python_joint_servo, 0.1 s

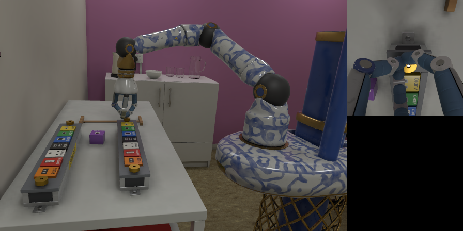R joints 74 60 75 93 119 -76 45, 496 -249 920, 0 -2 -100, -83 55 -1, 3, tips 0 -7 141, 10 -3 142, -8 -8 139. Torso joints 510. Base. Camera 600 732 1214, -27 -92 -28, -96 27 6
arm.servo_j([1.286, 1.040, 1.312, 1.619, 2.084, -1.326, 0.784])
arm.gripper.move(0.003)
arm.move_thumb(0.000, -0.007, 0.141)
arm.move_index(0.010, -0.003, 0.142)
arm.move_middle(-0.008, -0.008, 0.139)
torso.move(0.510)
base.move(0.000, 0.000, 0.000)

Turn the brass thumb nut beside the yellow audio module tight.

arm.servo_j([1.287, 1.040, 1.314, 1.629, 2.097, -1.326, 0.886])
arm.gripper.move(0.007)
arm.move_thumb(0.000, -0.002, 0.138)
arm.move_index(-0.006, -0.003, 0.132)
arm.move_middle(0.005, -0.003, 0.133)
